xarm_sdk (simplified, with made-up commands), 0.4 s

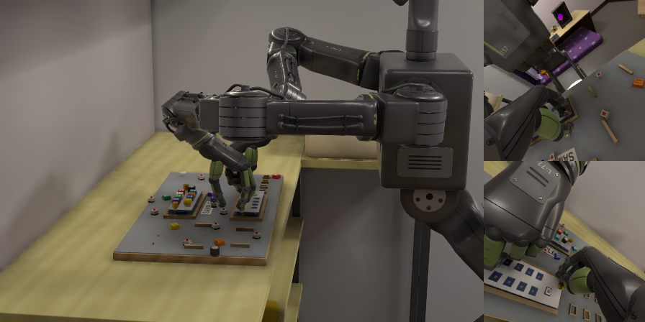R 404 -64 54, -1 1 -100, 100 -9 -1, 0, tips 15 53 119, 25 51 124, 3 49 123, -10 41 59, -22 40 53. L 411 68 57, -1 0 -100, 100 4 -1, 22, tips 15 -29 124, 25 -66 126, 5 -67 126, -10 -40 66, -22 -39 59. Base. Camera 174 1693 581, 13 -96 -26, -99 -13 0
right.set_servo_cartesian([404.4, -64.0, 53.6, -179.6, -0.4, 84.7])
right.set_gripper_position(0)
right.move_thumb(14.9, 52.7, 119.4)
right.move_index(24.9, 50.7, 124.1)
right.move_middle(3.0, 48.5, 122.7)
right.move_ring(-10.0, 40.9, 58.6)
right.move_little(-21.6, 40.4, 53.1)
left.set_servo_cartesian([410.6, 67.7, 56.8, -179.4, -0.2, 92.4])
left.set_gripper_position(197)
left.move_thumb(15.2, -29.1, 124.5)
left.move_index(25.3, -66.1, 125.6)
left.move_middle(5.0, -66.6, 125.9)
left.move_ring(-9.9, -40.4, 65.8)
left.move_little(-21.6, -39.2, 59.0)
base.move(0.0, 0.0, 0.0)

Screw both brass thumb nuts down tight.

right.set_servo_cartesian([403.8, -64.6, 64.5, -179.6, -0.4, 86.7])
right.move_thumb(13.7, 42.7, 122.5)
right.move_index(25.1, 53.5, 125.9)
right.move_middle(4.9, 52.4, 125.6)
right.move_ring(-10.0, 41.5, 56.4)
right.move_little(-21.4, 40.8, 51.8)
left.set_servo_cartesian([409.1, 67.2, 67.8, -179.5, -0.3, 94.5])
left.set_gripper_position(66)
left.move_thumb(15.2, -28.6, 124.3)
left.move_index(15.3, -65.2, 124.6)
left.move_middle(10.0, -55.6, 122.9)
left.move_ring(-10.0, -40.3, 65.7)
left.move_little(-21.3, -39.7, 58.7)
base.move(-0.1, 0.0, 0.0)
